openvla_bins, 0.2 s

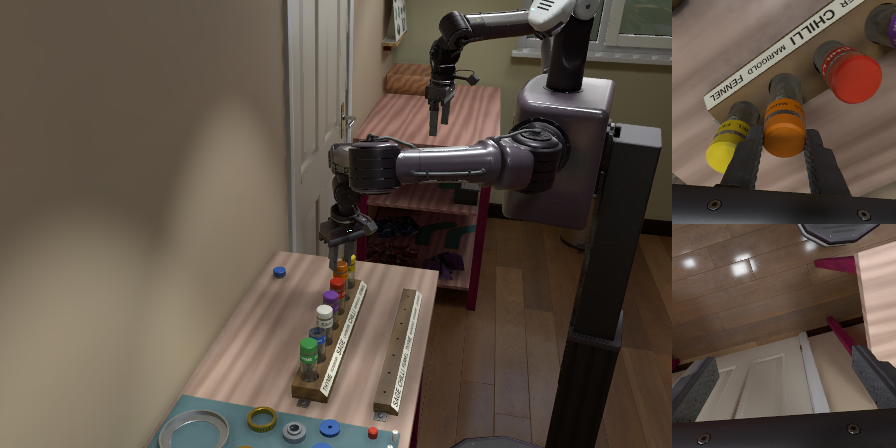R 295 -281 1806, -1 90 44, -41 40 -82, 110. L 10 96 1561, -7 85 51, -80 26 -54, 33. Base. Camera 912, 1 -90 -44

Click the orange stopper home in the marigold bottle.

128 128 129 128 128 128 255 130 131 127 133 126 132 55 128 128 128
